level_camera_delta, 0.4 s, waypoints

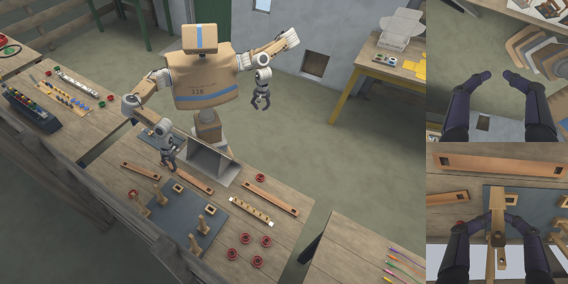R -289 1164 721, -4 99 -14, 84 -4 -55, 15, tips 0 -15 145, 0 17 146. L 238 996 1018, 5 100 -1, -96 5 28, 20, tips 0 19 146, 0 -18 147. Base. Camera 2200, -3 79 61, 100 4 0

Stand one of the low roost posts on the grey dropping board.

R525506459473502520485t500531481i500454468 L500500500500500500501t500500500i500500500 B500500500
